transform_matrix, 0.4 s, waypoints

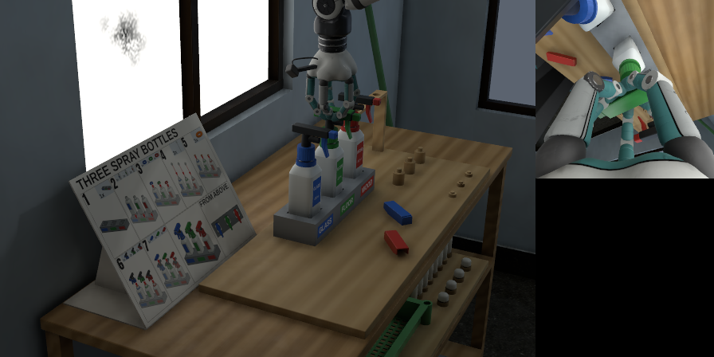R 669 -10 257, -1 -6 -100, 3 -100 6, 29, tips 0 -9 140, 10 -9 142, 11 27 144, -12 26 144, -10 -9 142. Base. Camera -51 1645 882, 43 -81 -40, -88 -47 1
matrix: 1.000 0.026 -0.005 0.669 0.025 -0.998 -0.057 -0.010 -0.007 0.057 -0.998 0.257; gripper: 0.029; thumb: 0.000 -0.009 0.140; index: 0.010 -0.009 0.142; middle: 0.011 0.027 0.144; ring: -0.012 0.026 0.144; little: -0.010 -0.009 0.142
base: 0.000 0.000 0.000

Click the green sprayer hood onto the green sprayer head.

matrix: 0.999 0.027 -0.017 0.667 0.026 -0.998 -0.054 -0.010 -0.019 0.054 -0.998 0.245; gripper: 0.015; thumb: 0.000 -0.007 0.139; index: 0.006 -0.008 0.140; middle: 0.010 0.023 0.142; ring: -0.010 0.023 0.142; little: -0.007 -0.008 0.139
base: 0.000 -0.001 0.000
